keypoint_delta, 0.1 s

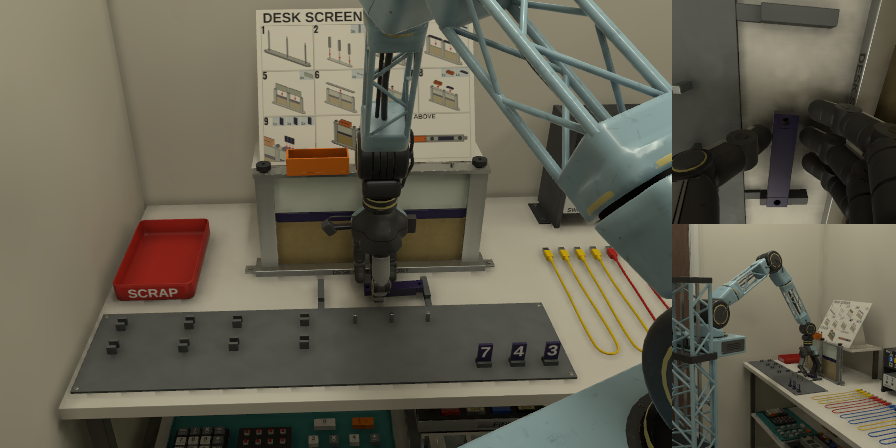R 70 740 1009, 0 100 7, -4 -7 100, 27, tips 0 -25 176, 30 31 178, 0 26 180, -30 31 178. Base. Camera 761, -1 52 86, 100 1 0

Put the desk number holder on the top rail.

R500500500500500505500500496t500498500i500500500m500496499r500500500
